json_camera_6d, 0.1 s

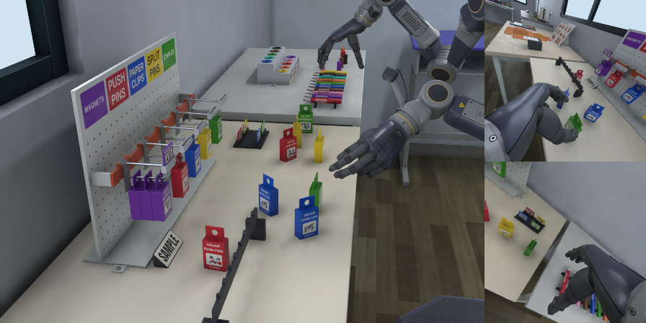R 298 -291 1653, 3 92 40, -98 -6 21, 96, tips 15 -12 123, 21 106 124, 4 106 125, -13 107 122, -28 104 102. L 204 3 1144, -74 48 46, 30 -39 87, 59, tips 15 -10 125, 24 -84 126, 6 -84 125, -10 -40 66, -21 -39 60. Base. Camera 1388, -3 -92 -40
{"right": {"position": [0.298, -0.291, 1.653], "rotation": [-0.218, 0.396, -0.892, -0.975, -0.058, 0.213], "gripper": 0.096, "thumb": [0.015, -0.012, 0.123], "index": [0.021, 0.106, 0.124], "middle": [0.004, 0.106, 0.125], "ring": [-0.013, 0.107, 0.122], "little": [-0.028, 0.104, 0.102]}, "left": {"position": [0.204, 0.003, 1.144], "rotation": [-0.599, -0.787, -0.145, 0.296, -0.386, 0.874], "gripper": 0.059, "thumb": [0.015, -0.010, 0.125], "index": [0.024, -0.084, 0.126], "middle": [0.006, -0.084, 0.125], "ring": [-0.010, -0.040, 0.066], "little": [-0.021, -0.039, 0.060]}, "base": [0.000, 0.000, 0.000]}

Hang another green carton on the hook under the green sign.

{"right": {"position": [0.298, -0.292, 1.653], "rotation": [-0.218, 0.397, -0.892, -0.975, -0.059, 0.213], "gripper": 0.096, "thumb": [0.015, -0.012, 0.123], "index": [0.021, 0.106, 0.124], "middle": [0.004, 0.106, 0.125], "ring": [-0.013, 0.107, 0.122], "little": [-0.028, 0.104, 0.102]}, "left": {"position": [0.199, 0.012, 1.149], "rotation": [-0.600, -0.787, -0.145, 0.295, -0.386, 0.874], "gripper": 0.059, "thumb": [0.015, -0.010, 0.125], "index": [0.024, -0.083, 0.126], "middle": [0.006, -0.084, 0.125], "ring": [-0.010, -0.040, 0.066], "little": [-0.021, -0.039, 0.060]}, "base": [0.000, 0.000, 0.000]}
